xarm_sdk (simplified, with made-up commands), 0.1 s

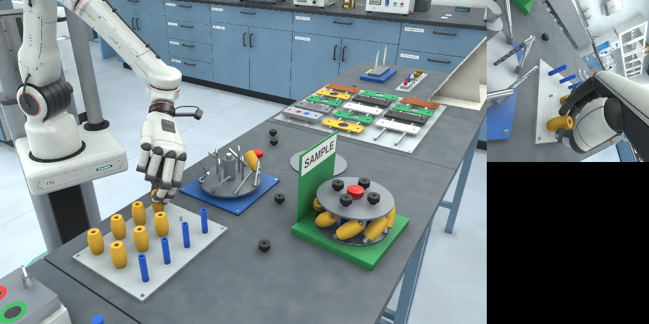R 544 155 51, 10 -44 -89, 98 -9 16, 25, tips 21 42 177, 34 87 178, 9 88 178, -14 57 93, -30 56 84. Camera 1399 -117 616, -75 45 -48, 53 85 -2
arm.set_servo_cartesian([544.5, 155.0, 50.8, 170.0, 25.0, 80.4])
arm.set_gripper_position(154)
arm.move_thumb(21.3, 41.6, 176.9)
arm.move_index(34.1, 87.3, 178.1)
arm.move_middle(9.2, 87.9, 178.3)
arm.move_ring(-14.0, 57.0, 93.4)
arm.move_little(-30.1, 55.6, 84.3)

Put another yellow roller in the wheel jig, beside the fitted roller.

arm.set_servo_cartesian([544.6, 155.0, 50.4, 170.0, 25.0, 80.4])
arm.set_gripper_position(50)
arm.move_thumb(22.3, 54.4, 173.9)
arm.move_index(33.0, 82.3, 177.2)
arm.move_middle(8.7, 82.9, 176.4)
arm.move_ring(-14.0, 57.0, 89.4)
arm.move_little(-29.6, 56.1, 80.2)
